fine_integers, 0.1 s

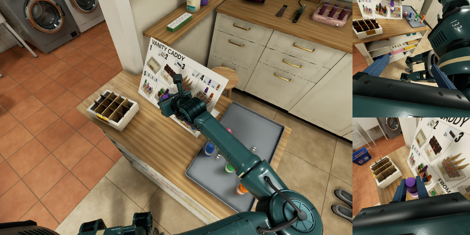R 524 -348 1046, 75 33 -58, 41 -91 0, 25. L 241 258 1183, 0 -81 -59, -99 -9 13, 110. Base. Camera 118 -336 1542, 53 -7 -84, -15 -99 -1
52446,-34778,104615,-25746,-5513,-13331,2486,24066,25813,118326,17626,-15006,7625,11000,0,0,0

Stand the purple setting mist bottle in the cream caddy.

55450,-30453,104315,-25080,-6761,-12988,0,24062,25829,118326,17620,-15004,7626,11000,-7,-14,-2
